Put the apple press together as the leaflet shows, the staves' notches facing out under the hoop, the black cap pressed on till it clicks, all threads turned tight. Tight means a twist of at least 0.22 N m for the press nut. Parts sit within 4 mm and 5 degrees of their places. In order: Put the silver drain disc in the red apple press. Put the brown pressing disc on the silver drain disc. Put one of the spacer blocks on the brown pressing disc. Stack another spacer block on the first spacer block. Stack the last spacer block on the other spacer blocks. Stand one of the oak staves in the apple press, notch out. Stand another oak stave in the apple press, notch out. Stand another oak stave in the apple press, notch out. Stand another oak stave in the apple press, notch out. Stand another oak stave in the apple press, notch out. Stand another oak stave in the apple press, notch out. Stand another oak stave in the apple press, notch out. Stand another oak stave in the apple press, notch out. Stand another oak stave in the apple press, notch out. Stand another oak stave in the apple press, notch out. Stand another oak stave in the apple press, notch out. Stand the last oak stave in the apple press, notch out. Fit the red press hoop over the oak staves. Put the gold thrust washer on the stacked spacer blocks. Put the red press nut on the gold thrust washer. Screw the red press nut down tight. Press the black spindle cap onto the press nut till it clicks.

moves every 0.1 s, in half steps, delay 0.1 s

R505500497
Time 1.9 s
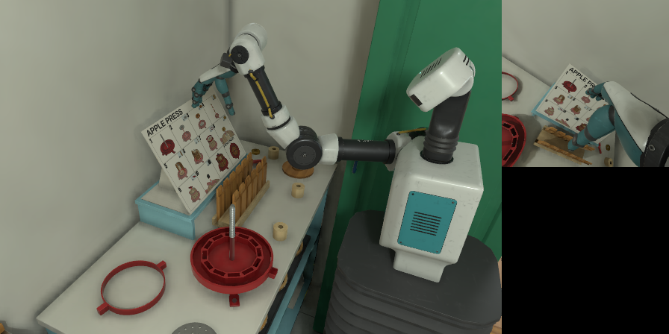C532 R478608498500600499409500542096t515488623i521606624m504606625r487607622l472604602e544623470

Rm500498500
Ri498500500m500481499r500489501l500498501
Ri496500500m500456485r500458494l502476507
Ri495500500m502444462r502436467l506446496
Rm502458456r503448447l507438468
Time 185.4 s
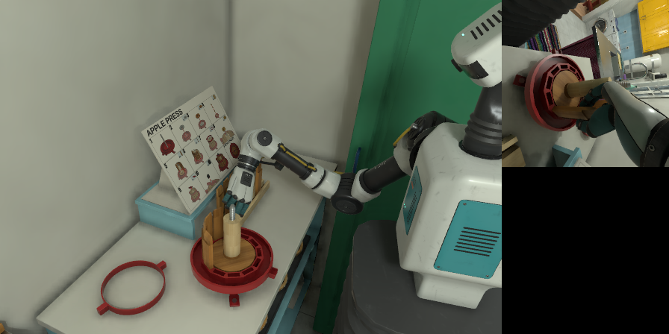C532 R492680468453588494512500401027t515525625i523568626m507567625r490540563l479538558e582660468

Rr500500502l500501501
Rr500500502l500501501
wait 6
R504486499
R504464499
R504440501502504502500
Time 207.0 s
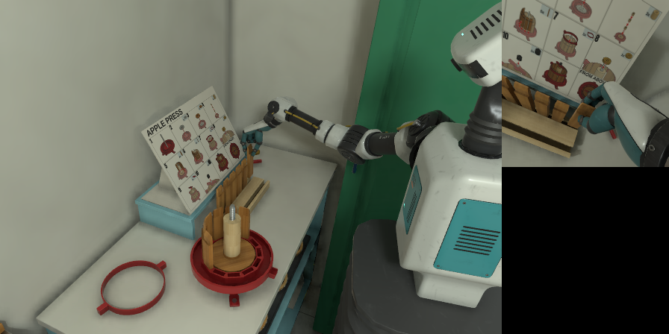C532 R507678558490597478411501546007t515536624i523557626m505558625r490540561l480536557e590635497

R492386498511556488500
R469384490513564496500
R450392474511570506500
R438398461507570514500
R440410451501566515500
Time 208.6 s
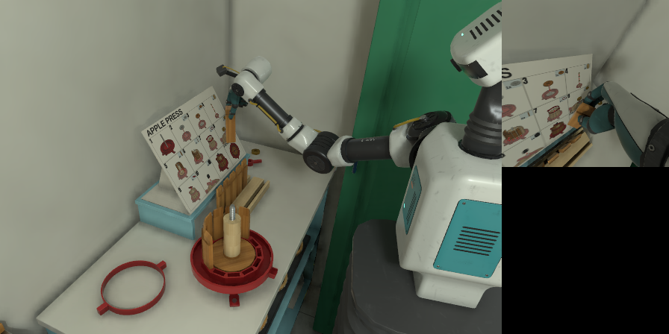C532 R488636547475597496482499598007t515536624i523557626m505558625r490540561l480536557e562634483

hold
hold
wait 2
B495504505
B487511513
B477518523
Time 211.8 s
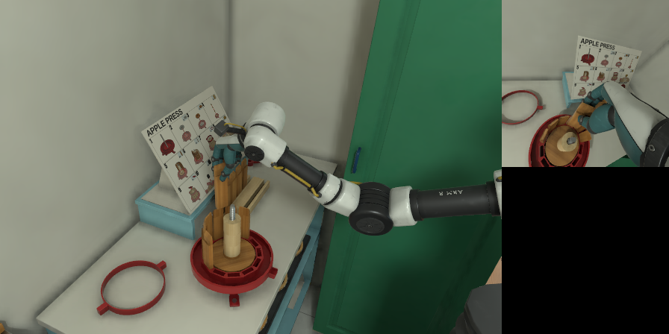C532 R484636453476596488454500589007t515536624i523557626m505558625r490540561l480536557e572632413

R450518423485546515500
R459540408484556511500
R478562406487562504500
R505584415491560494500
R524594431498556489500
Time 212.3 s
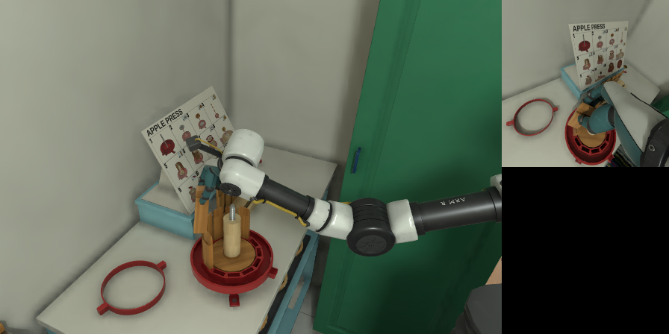C532 R475643435464592489491509599007t515536624i523557626m505558625r490540561l480536557e566631397

R539598459503554484500
R543594480509550484500
R537574499511540486500
R528556503510530490500
R517534505505518495500
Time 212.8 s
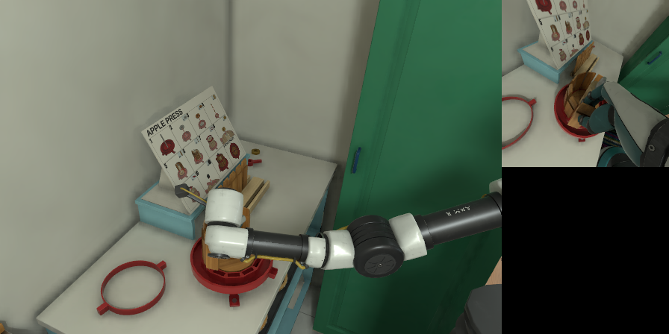C532 R483667427474596508537502593007t515536624i523557626m505558625r490540561l480536557e565630386

R508522500
R504510499
R502504498500500498500
hold
hold
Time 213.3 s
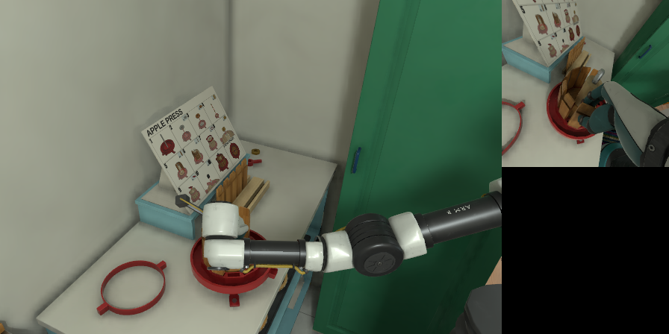C532 R485671428476597511542500591007t515536624i523557626m505558625r490540561l480536557e565629385

hold
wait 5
R502502500
R504504503502502502500
R505506507502504502500
R505508507502504502500
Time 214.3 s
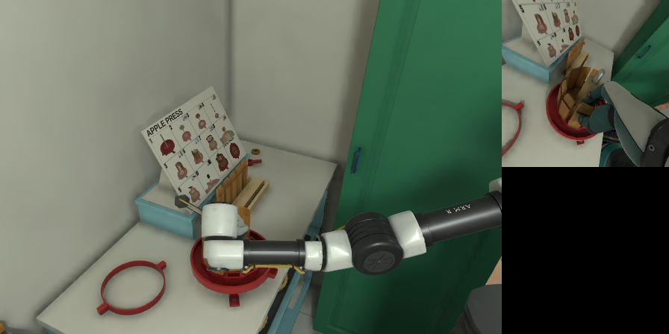C532 R485672428476596512543500590007t515536624i523557626m505558625r490540561l480536557e565629386

R505508505
R504510503502502502500
R504510501
R502510500
R502510498
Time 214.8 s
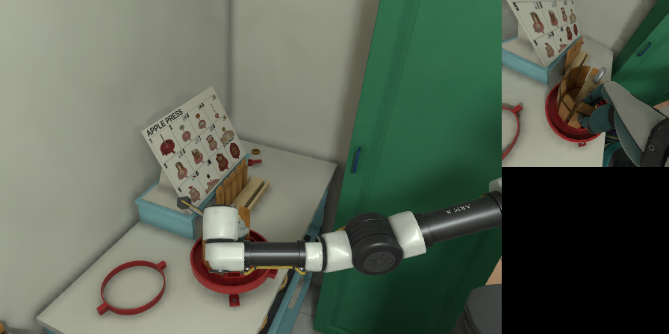C532 R485675430475596513545500590007t515536624i523557626m505558625r490540561l480536557e565630386

R502510498
R503510496
R502512498
R502512498
R502512498
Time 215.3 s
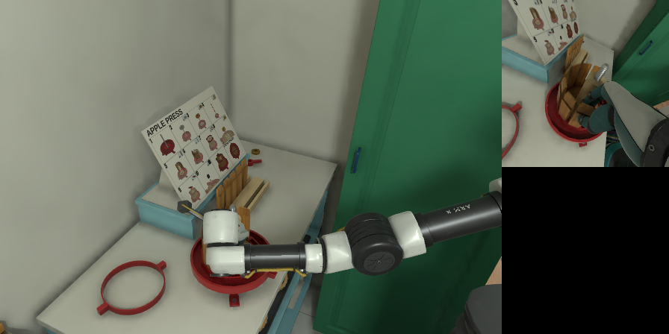C532 R485677430475596513545499590007t515536624i523557626m505558625r490540561l480536557e565629386

R502510498
R503510496
R502508498
hold
hold
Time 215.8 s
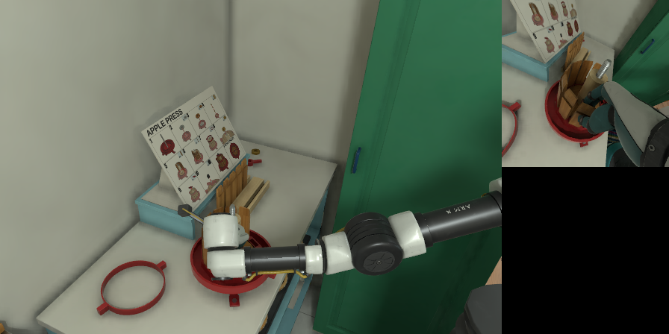C532 R485679430475596513545499590007t515536624i523557626m505558625r490540561l480536557e565629386

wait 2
Rt502517494i498490497m500493497l500500501
Rt501506498i499497499m500497499l500500501
Rt500499500i500501500m500501500l501500500
Rt500497500i500503500m500503500l501500500
Rt500495500i500505500m500505500
Rt500491500i500511499m500510500r500500502l500501501
Rt500493500i500508499m501507500l499502502
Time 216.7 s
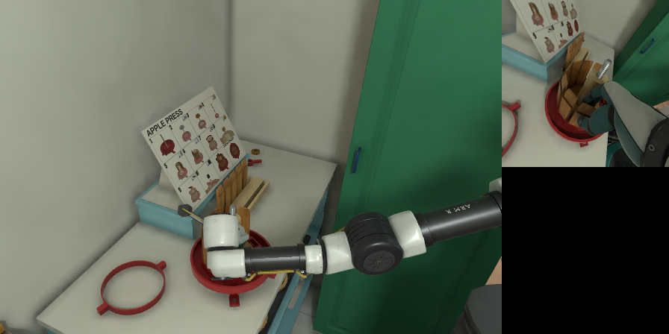C532 R485680430476596513545500590018t515530624i523563626m505563625r490540561l480536557e565629386

Rt500496500r500499503
Rr500500502l500502501
Ri501500500r500500502
Rr500500502l500501501
Rr500500502
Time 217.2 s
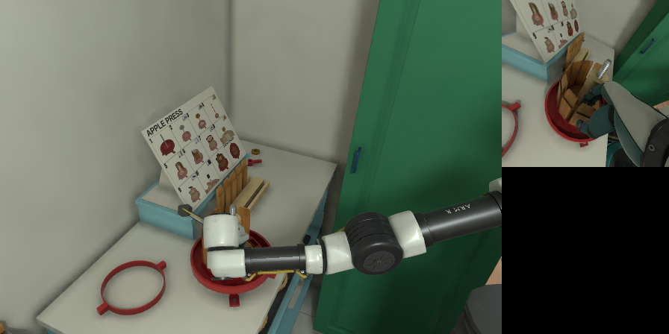C532 R485680430475596513545499590027t514526624i524568625m506568625r490540564l479539559e565629386

hold
R503498496
R503494496
R502478498
R502456498
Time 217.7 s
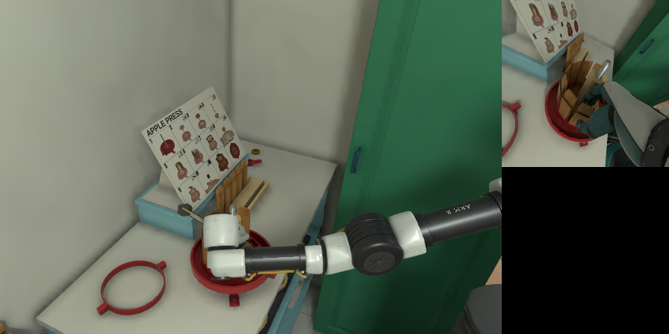C532 R485678430475596513545500590027t514526624i524568625m506568625r490540566l478539560e565630386

R506432501500496498500
R511416504503490495500
R526404515507476487500
R540402524510462482500
R554414545511448476500
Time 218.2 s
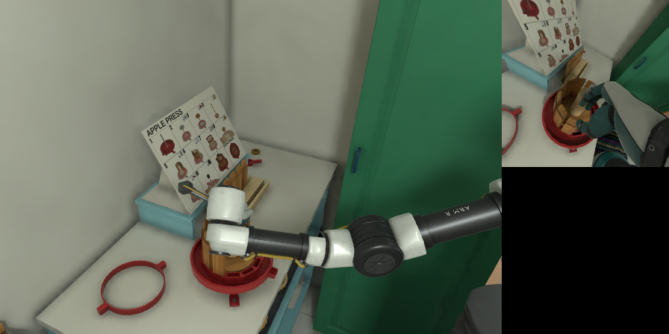C532 R489657433481597513530493595027t514526624i524568625m506568625r490540566l478539560e568635389

R561432565511440474500
R557470591505438474500
R551512604500444480500
R543540611496448481500
R541550610495450483500
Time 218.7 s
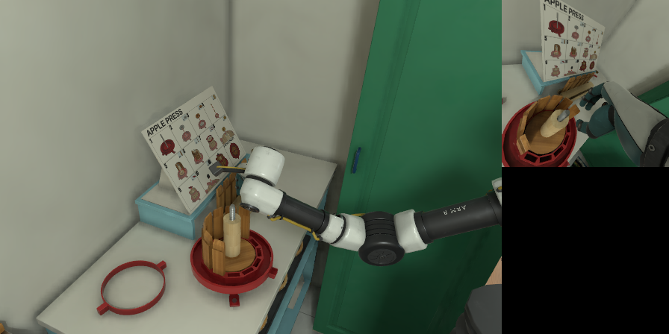C532 R502653455494599510479489597027t514526624i524568625m506568625r490540566l478539560e580645410

R537548609497452483500
R537550609500450482500
R533548611502448480500
R531546612506446479500
R526542605510448480500
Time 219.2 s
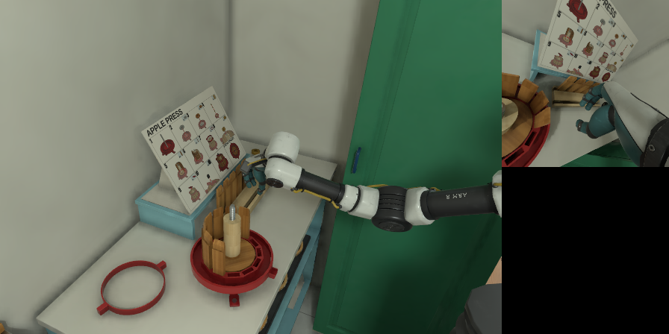C532 R510663480506599509442496581027t514526624i524568625m506568625r490540566l478539560e593644431

R522538596512452480500
R514530572511464486500
R510522551508474489500
R506512524505486495500
R503506507
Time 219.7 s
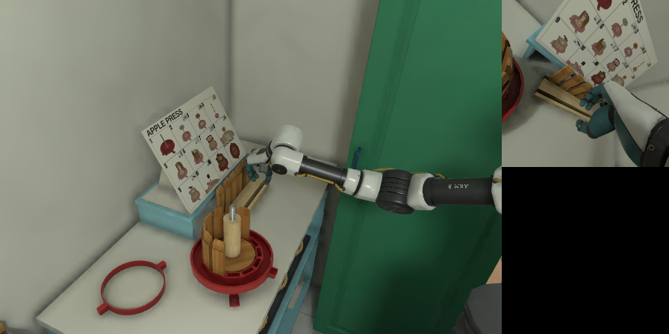C532 R514671501515597521418500557027t514526624i524568625m506568625r490540566l478539560e598638441

hold
R500502498500500500500
hold
hold
B500499501
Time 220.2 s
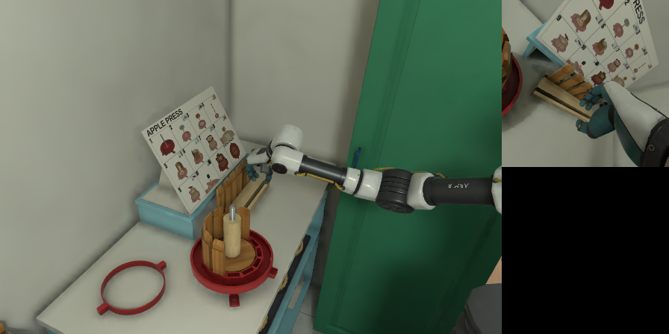C532 R514671501515597521418500557027t514526624i524568625m506568625r490540566l478539560e598638441

B498495503
B497488506
B495480510
B493474513
B491469516
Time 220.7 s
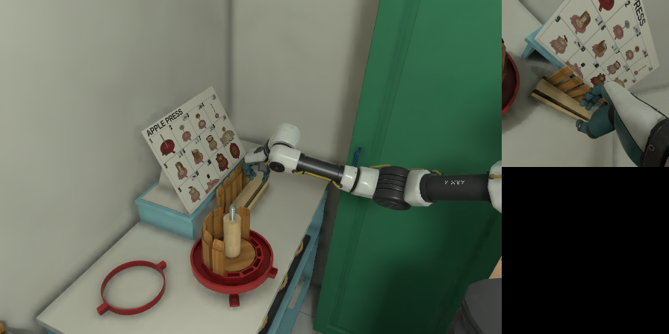C532 R511671505514597522416500555027t514526624i524568625m506568625r490540566l478539560e596637447

B490464518
B490461520
B489458521
R496500489 B489458521
B489460521
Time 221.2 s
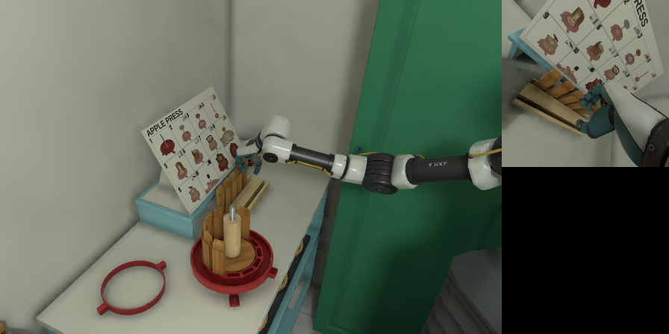C532 R503671515512597523413500548027t514526624i524568625m506568625r490540566l478539560e592638463

B490462520
B490464519
B492469516
B493474513
B495480510
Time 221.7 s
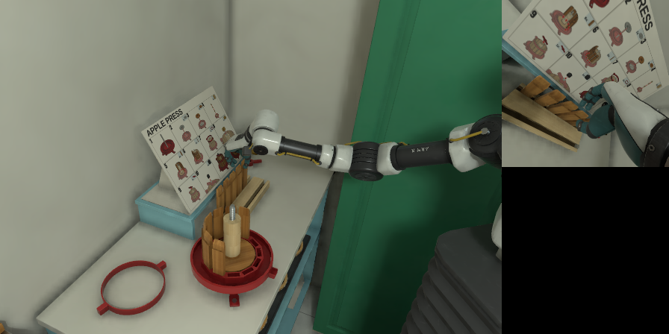C532 R496671524511597523410500543027t514526624i524568625m506568625r490540566l478539560e588638477

B496487507
hold
hold
hold
hold
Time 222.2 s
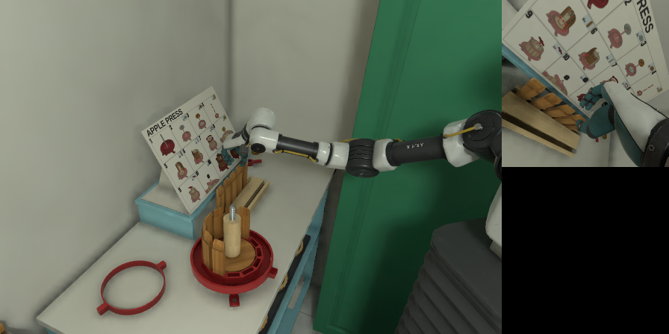C532 R494671525511597524409500542027t514526624i524568625m506568625r490540566l478539560e587638480

hold
hold
hold
hold
hold
hold
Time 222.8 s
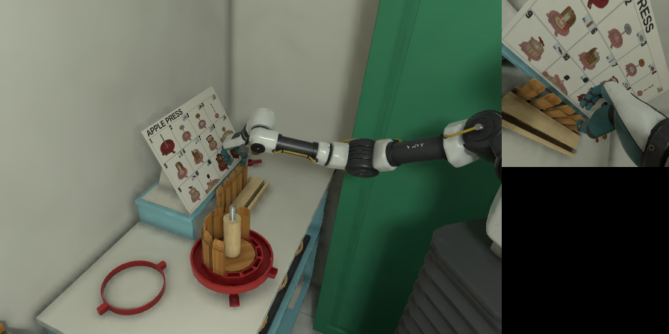C532 R494671525511597524409500542027t514526624i524568625m506568625r490540566l478539560e587638480

R506504513
R514508531
R522514551
R528516565
R528518567
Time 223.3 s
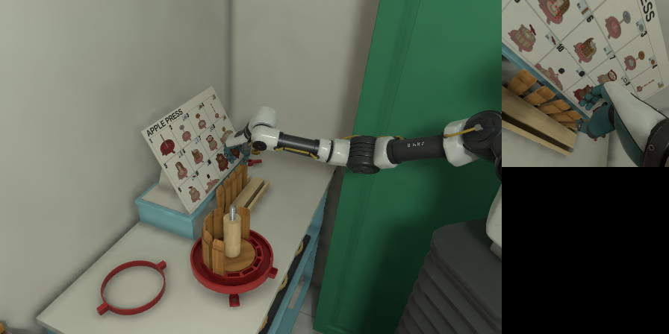C532 R497673534511597523409500542027t514526624i524568625m506568625r490540566l478539560e589635484

R526516562
R519512547
R514508533
R507504516
hold
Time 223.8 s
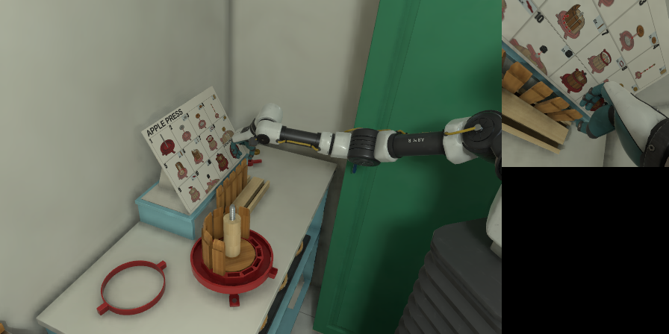C532 R501676546511597523409500542027t514526624i524568625m506568625r490540566l478539560e589632487

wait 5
R501502496
hold
hold
R501500496
hold
hold
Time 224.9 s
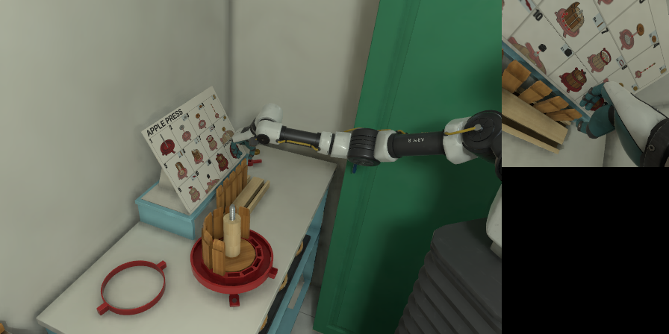C532 R501676546511597524409500542027t514526624i524568625m506568625r490540566l478539560e589632487

R494494478496494501500
R487488455491488502500
R479480431487482506500
R475478420485480505500
R478480428487480506500
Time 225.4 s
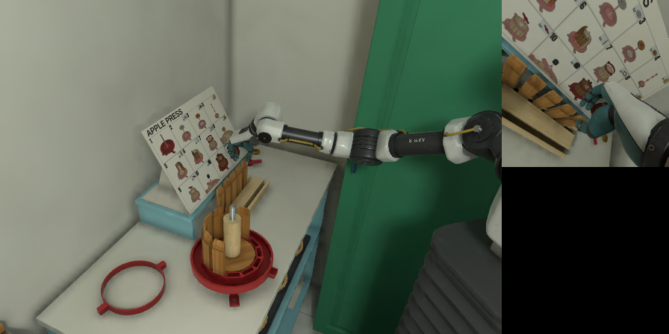C532 R497673534506598517405500532027t514526624i524568625m506568625r490540566l478539560e592633488

R482486447489486504500
R493494472494492501500
hold
hold
hold
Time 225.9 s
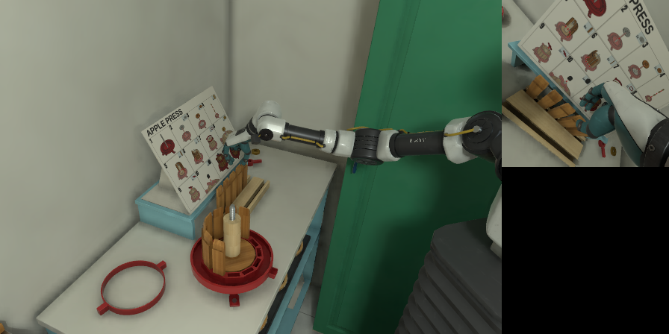C532 R495671527504599513403501525027t514526624i524568625m506568625r490540566l478539560e592633489

R500500498
B501500499
B505502493
B514504481
B525507467
B535509455
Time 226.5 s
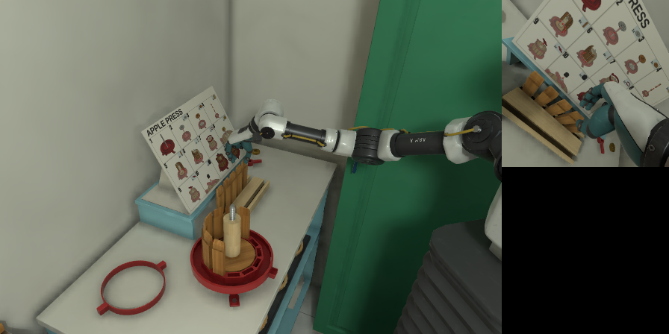C532 R498671533504599512405500530027t514526624i524568625m506568625r490540566l478539560e592633489

R493504493500500500500 B541511447
B545512441
B545513439
B543512441
B538510449
